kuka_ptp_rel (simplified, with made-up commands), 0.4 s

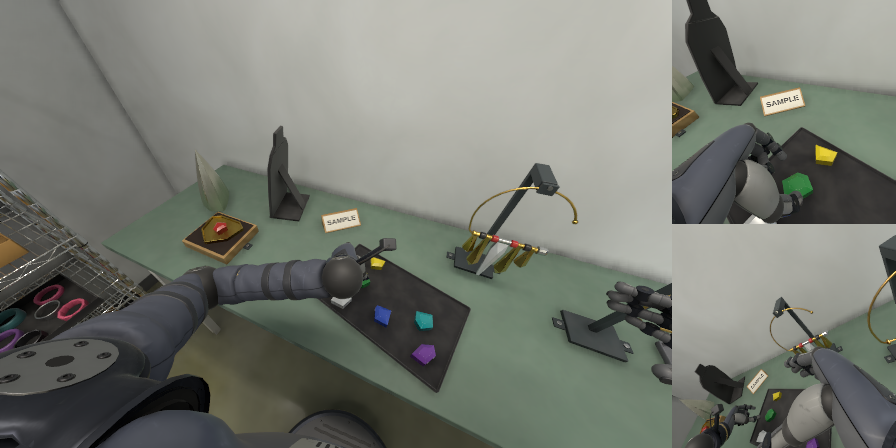R joints -33 45 65 142 -72 64 -114, 334 -279 355, 20 94 -28, 95 -26 -16, 96, tips 15 -12 123, 21 106 124, 4 106 125, -13 107 122, -28 104 102. L joints 41 30 -66 125 7 -103 117, 483 73 107, 30 -34 -89, -76 -65 0, 28, tips 15 -17 124, 15 -77 126, 6 -43 74, -10 -40 66, -22 -39 60. Torso joints 833. Base. Camera 128 25 618, 68 22 -70, 31 -95 0

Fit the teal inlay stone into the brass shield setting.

L: PTP_REL {A1 0.76, A2 -9.14, A3 -7.30, A4 -3.03, A5 -2.80, A6 5.98, A7 -3.38}
